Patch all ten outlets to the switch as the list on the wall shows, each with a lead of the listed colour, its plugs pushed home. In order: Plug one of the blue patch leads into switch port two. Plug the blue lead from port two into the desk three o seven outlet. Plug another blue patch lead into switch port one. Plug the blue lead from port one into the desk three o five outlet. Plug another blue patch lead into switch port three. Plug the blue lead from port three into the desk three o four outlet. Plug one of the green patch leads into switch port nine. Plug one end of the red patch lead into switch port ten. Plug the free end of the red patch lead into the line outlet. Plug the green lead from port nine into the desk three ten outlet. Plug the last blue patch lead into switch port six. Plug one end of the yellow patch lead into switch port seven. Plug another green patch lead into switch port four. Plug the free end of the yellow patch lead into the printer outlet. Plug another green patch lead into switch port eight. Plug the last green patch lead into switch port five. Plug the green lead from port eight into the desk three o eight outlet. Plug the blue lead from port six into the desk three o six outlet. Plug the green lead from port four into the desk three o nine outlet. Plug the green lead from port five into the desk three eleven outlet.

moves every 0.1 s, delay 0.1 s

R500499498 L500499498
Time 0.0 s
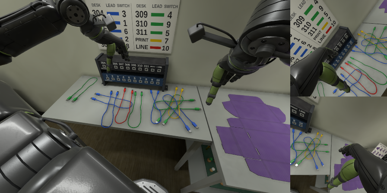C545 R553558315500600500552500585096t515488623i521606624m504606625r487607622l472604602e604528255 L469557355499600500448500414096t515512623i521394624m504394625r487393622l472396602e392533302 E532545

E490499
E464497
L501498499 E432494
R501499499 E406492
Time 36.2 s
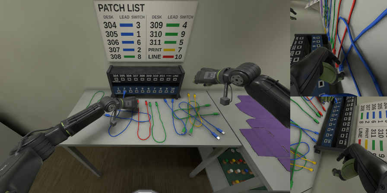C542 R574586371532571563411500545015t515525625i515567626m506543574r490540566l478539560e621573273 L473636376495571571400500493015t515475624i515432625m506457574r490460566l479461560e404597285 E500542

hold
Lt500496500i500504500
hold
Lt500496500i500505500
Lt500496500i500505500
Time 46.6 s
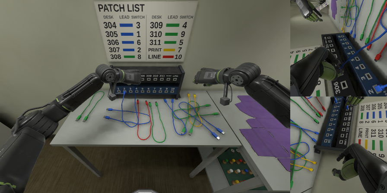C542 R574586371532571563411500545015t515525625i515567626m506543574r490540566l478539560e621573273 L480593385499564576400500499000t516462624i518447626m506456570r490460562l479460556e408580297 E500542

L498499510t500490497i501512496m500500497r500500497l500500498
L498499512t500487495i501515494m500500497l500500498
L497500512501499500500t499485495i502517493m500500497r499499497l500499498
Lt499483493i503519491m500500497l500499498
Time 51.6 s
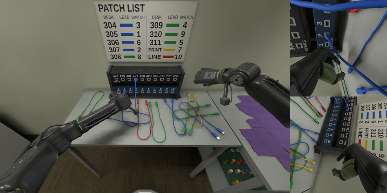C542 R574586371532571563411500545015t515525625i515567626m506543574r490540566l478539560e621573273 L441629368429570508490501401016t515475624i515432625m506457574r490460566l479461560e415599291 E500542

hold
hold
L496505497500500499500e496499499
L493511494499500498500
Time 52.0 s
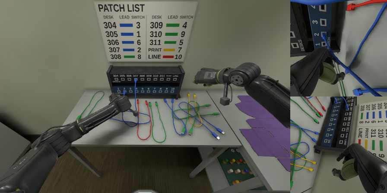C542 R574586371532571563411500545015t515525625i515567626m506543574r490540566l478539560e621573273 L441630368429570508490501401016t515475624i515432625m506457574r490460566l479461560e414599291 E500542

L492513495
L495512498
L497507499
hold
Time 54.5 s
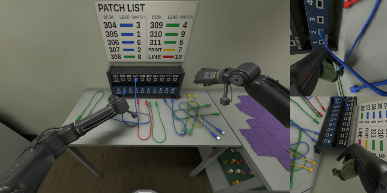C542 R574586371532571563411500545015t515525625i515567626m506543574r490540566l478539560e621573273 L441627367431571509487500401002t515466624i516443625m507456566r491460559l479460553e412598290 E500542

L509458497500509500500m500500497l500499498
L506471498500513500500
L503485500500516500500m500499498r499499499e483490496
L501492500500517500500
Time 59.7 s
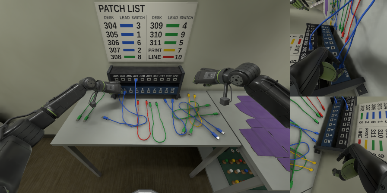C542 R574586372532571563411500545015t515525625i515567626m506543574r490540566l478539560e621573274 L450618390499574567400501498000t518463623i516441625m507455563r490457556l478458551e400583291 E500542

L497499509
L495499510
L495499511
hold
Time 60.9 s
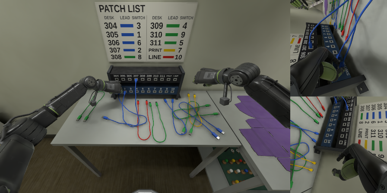C542 R574586372532571563411500545015t515525625i515567626m506543574r490540566l478539560e621573274 L449618391499573568400500498000t521461623i515440626m507455563r490457556l478458551e400583291 E500542

hold
L501499499t500470484i507536481
L500499498t500489496i502513496
Lt500501500i500499500
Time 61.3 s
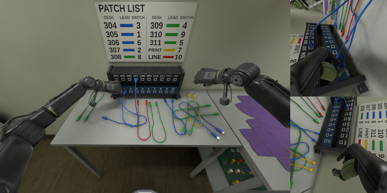C542 R574586371532571563411500545015t515525625i515567626m506543574r490540566l478539560e621573273 L449618390499573568400500498000t520462623i516440626m507455563r490457556l478458551e399583290 E500542

L500499497t500503500i499497500
L500500493503500500500t500504500i499495500
L500500489507500500500
L501501486509500500500i500499500e485504486
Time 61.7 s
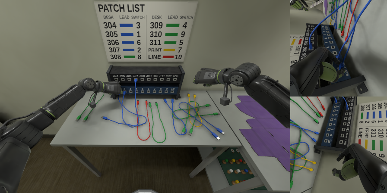C542 R574586371532571563411500545015t515525625i515567626m506543574r490540566l478539560e621573273 L449618388499570572400500498006t520466623i515435626m507455563r490457556l478458551e396584287 E500542

L501501486508501500500t499502500m500500502r500501501l500501501
L500500490505501500500t497503501r500500503l500500503
Lt496503501m500501507r500501505l500501503
Lt496503501m500501504r500503505l501503504
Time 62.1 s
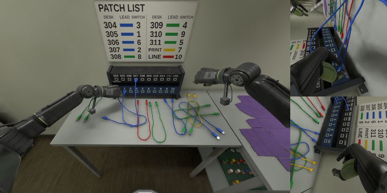C542 R574586371532571563411500545015t515525625i515567626m506543574r490540566l478539560e621573273 L450618385499564577400500499009t517469624i515435626m507456567r490458560l478459554e392585283 E500542

Lm499501507r500502505l501502505
L500499499t498496501i500507500m499500506r500501506l501501505
L500499499499500500500t499496500r500500504
Lt500495500i501507499m500500503
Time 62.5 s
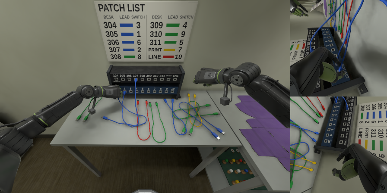C542 R574586371532571563411500545015t515525625i515567626m506543574r490540566l478539560e621573273 L450618384499564577400500499005t515468625i515440626m506457573r490460565l479461559e392585283 E500542

L500499503t500495500i501504500
L500499506i500502499
L500499508t500497499i501505499
L500499508t500489496i502515495m500500498r500500498l500500498
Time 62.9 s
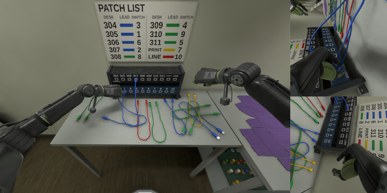C542 R574586371532571563411500545015t515525625i515567626m506543574r490540566l478539560e621573274 L450618387499565576400500499003t515466625i516441626m506457574r490460566l479461559e394585285 E500542

Lt501487495i503515495m500500497r500500497
Lt500488496i502513495m500500497l501500497
Lt500486495i502514495m500500497r500500497
Lt500484494i502516493m500500497r500500497l501499497
L499499501t500480493i503519492m500500497
L499499503t501478492i504521491m500500497r500500497l500500498
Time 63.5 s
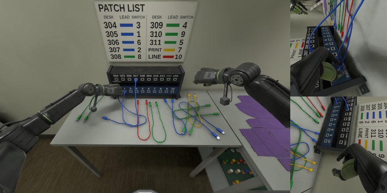C542 R574586371532571563411500545015t515525625i515567626m506543574r490540566l478539560e621573274 L450618388499565576400500499001t516466624i516443625m506456569r490460561l479460555e395585286 E500542

L499498505t501477491i504522490m500500497l500500498
L499498505m500500497r500499497l500500498
L499498506t500478491m500500497l500499498
L499499506
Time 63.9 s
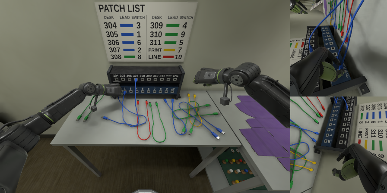C542 R574586372532571563411500545015t515525625i515567626m506543574r490540566l478539560e621573274 L450618389499565576400500499001t518466624i518443625m506456566r490459558l479460553e396585287 E500542

L499499506m500499498r499499498l500499499
L499499506
L499499507
hold
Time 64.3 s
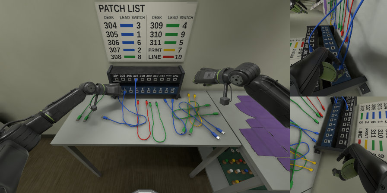C542 R574586372532571563411500545015t515525625i515567626m506543574r490540566l478539560e621573274 L450618390499565576400500499002t518466624i518443625m506455564r490458556l478459552e397585288 E500542

L499499506i502521491m500500499r500498499l500499499
hold
hold
hold
L499498499t499489496i502511496
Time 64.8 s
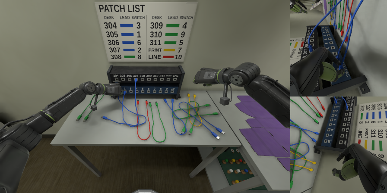C542 R574586372532571563411500545015t515525625i515567626m506543574r490540566l478539560e621573274 L450618390499565576400500499002t518466624i516443625m506455563r490457556l478458551e397585288 E500542

L499497498t500501500i500501500
L500497500t501502500i500498500
L499494496t501504500i500496500
L499484482500496500500t499507500i499490499m500500502r500502502l500501502
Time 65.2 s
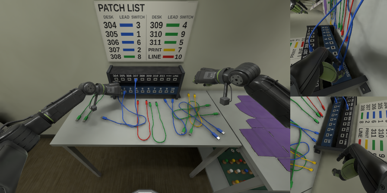C542 R574586371532571563411500545015t515525625i515567626m506543574r490540566l478539560e621573273 L450617388499565576400500499006t518469624i516441626m506455563r490457556l478458551e395585286 E500542

L499475468499492500500t498508500i499490499m500503504r500501503
L498482466499488499500t498504500i499493500m500501507r500502507l501502506
L498494472499484499500i500498500m500500504r500501504l501501503
L498502478499482499500t499499500m500500503r500503504l501501505
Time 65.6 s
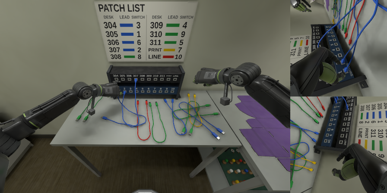C542 R574586371532571563411500545015t515525625i515567626m506543574r490540566l478539560e621573274 L449611376485565574402500481016t516475624i515431625m506457569r490459561l478460555e387581279 E500542

L497503482499482499500i500501500m500500502r500502503l500501504
L496505483499482499500r500501503l501501503
L496504483499482499500m500500502l500500502
L496504483499482499500m500500502r500499501
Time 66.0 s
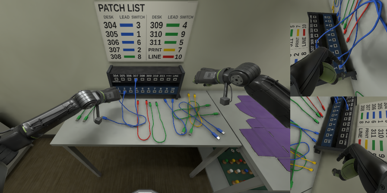C542 R574586371532571563411500545015t515525625i515567626m506543574r490540566l478539560e621573273 L447613368467567567411500455015t515474624i515432625m507457570r490461564l479461559e387587275 E500542

L496504483499482499500m500500502r500499501l500500501
L496505483499482499500m500500502r500499501e507511501
L496505484499482499500m500500502
L496506484499482499500m500499502r500500501
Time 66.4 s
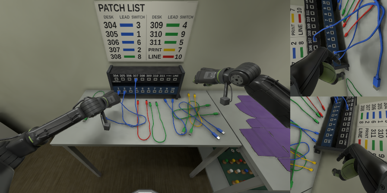C542 R574586371532571563411500545015t515525625i515567626m506543574r490540566l478539560e621573274 L445615360451568554426501432015t515474624i515432625m507458573r490460566l479461560e390592275 E500542

L496506483499482499500
L495506483500483499500
L495507484500483499500
L494510485499482499500
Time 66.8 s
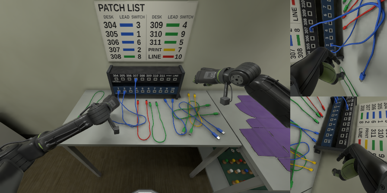C542 R574586371532571563411500545015t515525625i515567626m506543574r490540566l478539560e621573274 L442619352440570539447502415015t515474624i515432625m507457574r490460566l479461560e394598276 E500542

L492515488499483499500
L490521494499488500500
L490524500499493500500
L493516502
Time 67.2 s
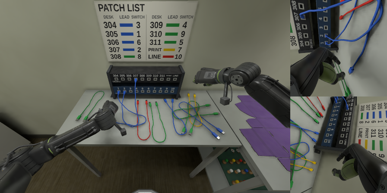C542 R574586371532571563411500545015t515525625i515567626m506543574r490540566l478539560e621573274 L438628349434571526464501407015t515474624i515432625m507457574r490460566l479461560e398603274 E500542

L497505500500499500500
hold
L500499499
L499500500
L495505500500499500500
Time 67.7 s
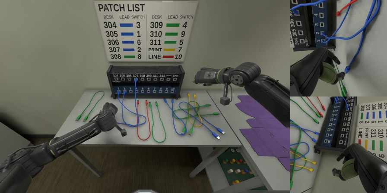C542 R574586371532571563411500545015t515525625i515567626m506543574r490540566l478539560e621573274 L438629349434571525465501406015t515474624i515432625m507457574r490460566l479461560e398604274 E500542

L490511499500498500500e495499495
L491513500e495499495
L495512501
L498507500
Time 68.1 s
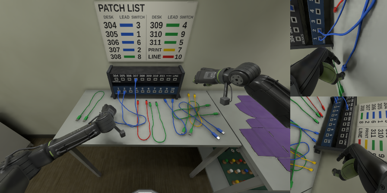C542 R574586371532571563411500545015t515525625i515567626m506543574r490540566l478539560e621573274 L435635350433571524467501406015t515474624i515432625m507457574r490460566l479461560e397604272 E500542

L499502499
hold
hold
Lt500496500i500504500
hold
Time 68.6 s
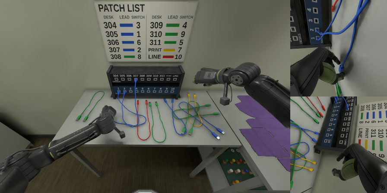C542 R574586371532571563411500545015t515525625i515567626m506543574r490540566l478539560e621573274 L434636350433570524467501406014t515474624i515432625m507457574r490460566l479461560e397604272 E500542

Li500504500
Lt500497500i500504500
Lt500497500i500504500
Li500504500
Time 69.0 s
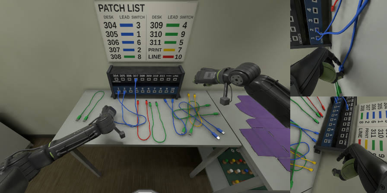C542 R574586371532571563411500545015t515525625i515567626m506543574r490540566l478539560e621573274 L434636350433570524467501406007t514469624i515437625m507457574r490460566l479461560e397604272 E500542

Lt501497500i501504500
Lt501497500i501504500
Lt501496500i501504500
Lt500498499i500503499
Lt501492498i501509497m500500498r500500498l500500498
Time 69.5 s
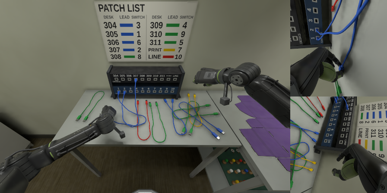C542 R574586371532571563411500545015t515525625i515567626m506543574r490540566l478539560e621573274 L434636350433570524467501406003t515467624i516441626m507456574r490460566l479461560e396604272 E500542

Lt501488496i502513495m500500497r500500497l501500497
Lt501493498i501507498m500500497
Lt501492498i501507498m500500497r500500497l501499497
Lm500500497r500500497
Lm500500497l500500498
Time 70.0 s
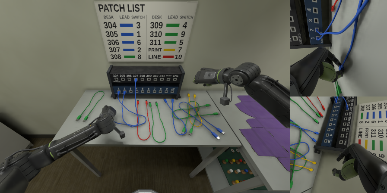C542 R574586371532571563411500545015t515525625i515567626m506543574r490540566l478539560e621573274 L434636350433570524467501406003t515467624i516442625m507456570r490460562l479460556e396604272 E500542

Lm500500497r500500497l500500498
L502488498500501500500t502488496i502512496m500500497l500500498
L506468496500502500500t502484495i503515494m500500497r500499497l500499498
L510456497500505500500m500500497l500499498
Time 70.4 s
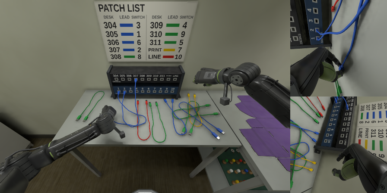C542 R574586371532571563411500545015t515525625i515567626m506543574r490540566l478539560e621573274 L435632349433571525466501406002t515466624i516442625m507456567r490460559l479460554e396603273 E500542

L512455501500510500500t502484495i503516494m500500497r500499498l500499498
L512461505500513500500m500499498r500499498
L511470508500515500500m500499498l500499499
L511478511500517500500
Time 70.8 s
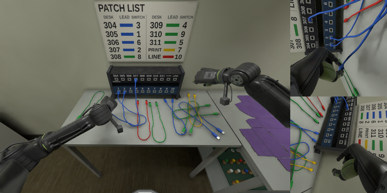C542 R574586371532571563411500545015t515525625i515567626m506543574r490540566l478539560e621573274 L441614351438571535451501413002t515466624i517442625m507456563r490459557l478459552e395597277 E500542

L510483512500517500500t502482494i501518493r499498499
L509485512500517499500t503479492i502521491
L509485512500517499500t504475490i504524489
L509484512499517500500t504472488i505528486
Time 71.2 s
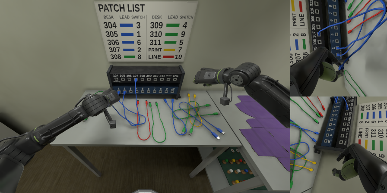C542 R574586371532571563411500545015t515525625i515567626m506543574r490540566l478539560e621573273 L446607358450571549430500428002t515465624i519442626m507455563r490457556l478458551e392591278 E500542

L510484512499517500500t505470486i502531483
L509485513500517499500t507467483i506533481e496485505
L509485513500517499500
L509485512500517500500
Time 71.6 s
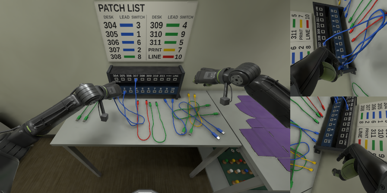C542 R574586371532571563411500545015t515525625i515567626m506543574r490540566l478539560e621573273 L452600365467572561412500452001t513464623i516443625m507455562r490457556l478458551e390585281 E500542

L509484512500517500500t508467484
L509485513499517500500
L509485513499517500500
L509486515500517500500
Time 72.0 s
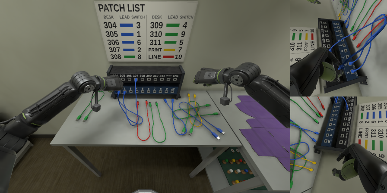C542 R574586371532571563411500545015t515525625i515567626m506543574r490540566l478539560e621573273 L456594371481573566404500473001t514465624i516443625m507455562r490457556l478458551e392580285 E500542

L508488517500517500500
L506494520500514500500
L503503522500510500500
L501507517500506500500
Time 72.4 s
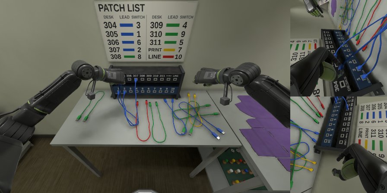C542 R574586371532571563411500545015t515525625i515567626m506543574r490540566l478539560e621573273 L460591379497573568400500495001t515465624i516443625m507455562r490457556l478458551e398578291 E500542

L499503507t504473489i505527487l500500499
L499499500501500500500t503481493i503519492m500499499r500499499
Lt503485495i503516494
hold
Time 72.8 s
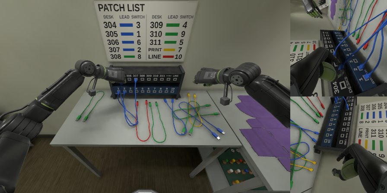C542 R574586371532571563411500545015t515525625i515567626m506543574r490540566l478539560e621573273 L460592383500573569400500499002t515465624i516442625m507455562r490457555l478458550e399578292 E500542

L499500499m500500501
hold
L499500499
hold
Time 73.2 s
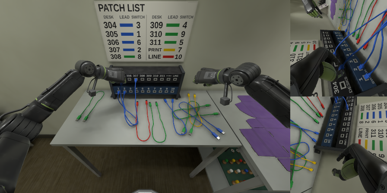C542 R574586371532571563411500545015t515525625i515567626m506543574r490540566l478539560e621573273 L460593383499573569400500499002t516466624i517442625m507454562r490456555l478458550e399578292 E500542

L499499499
hold
L499499499
L499499500499500500500
L500498503497500500500t502485495i502515494r500500501l501500501
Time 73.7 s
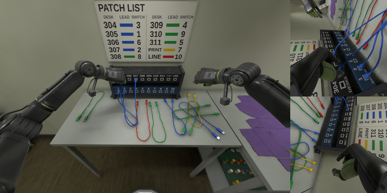C542 R574586371532571563411500545015t515525625i515567626m506543574r490540566l478539560e621573273 L459593383499574568400500499002t516466624i517442625m507454563r490456555l478458550e399578292 E500542

L501497506495500500500
L501497508494500500500t502486495
L501498507495500500500i501514495
L501498505t502486496
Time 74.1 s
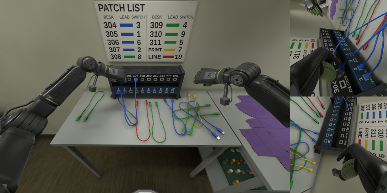C542 R574586371532571563411500545015t515525625i515567626m506543574r490540566l478539560e621573273 L460593386500578562400501499003t516466624i517442625m507454563r490456556l478458551e404575296 E500542

L499498503
L499498503
L499498504
Lt501484494i503517493
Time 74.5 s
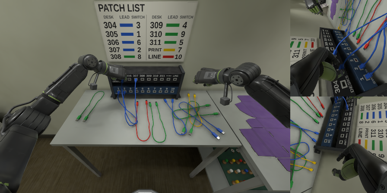C542 R574586371532571563411500545015t515525625i515567626m506543574r490540566l478539560e621573274 L460592388500579562400501499002t517465624i516442626m507454563r490456556l478458551e405575297 E500542

Lt501481493i504520492
Lt500478491i504523489
Lt500475490i504526488
Lt501473488i502528485
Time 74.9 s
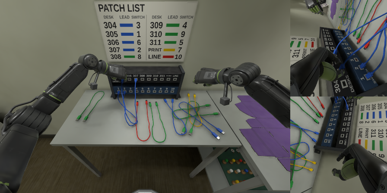C542 R574586371532571563411500545015t515525625i515567626m506543574r490540566l478539560e621573274 L460592388500579562400501499002t517465624i519442626m507454563r490456556l478458551e405575297 E500542

Lt501471487i503530484
L499500502t502470486
L499500504
L498499505
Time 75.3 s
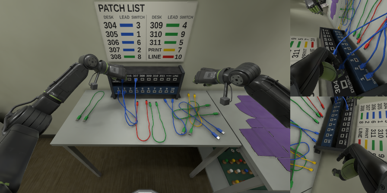C542 R574586371532571563411500545015t515525625i515567626m506543574r490540566l478539560e621573274 L460593389500579562400501499001t517465624i516443625m507454563r490456556l478458551e406575298 E500542

L498499505
L498499505
L498500506t500471486
hold
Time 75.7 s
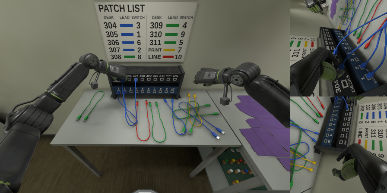C542 R574586372532571563411500545015t515525625i515567626m506543574r490540566l478539560e621573274 L460593390500579562400501499001t518465624i516442625m507454563r490456556l478458551e407574299 E500542

L498500505
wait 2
Lt502460477i509541473m500501500
Lt503456473i510544468
Lt503456472i510544467
Li510545467
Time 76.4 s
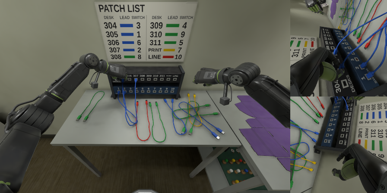C542 R574586372532571563411500545015t515525625i515567626m506543574r490540566l478539560e621573274 L460593390500579562400500499000t518463623i516442625m507455563r490456556l478458551e407574299 E500542

L498499507t502458473
L497498509t502459474i510547466
L497498511t501460476
L497498512501499500500t503459474i510547468
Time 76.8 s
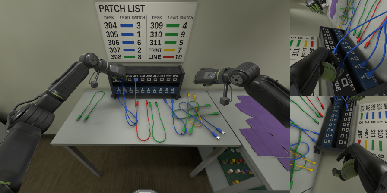C542 R574586372532571563411500545015t515525625i515567626m506543574r490540566l478539560e621573275 L459592392500579561400500500000t521459622i516438625m507455563r490456556l478458551e408574300 E500542

L497498511
L498498511
hold
L499499509
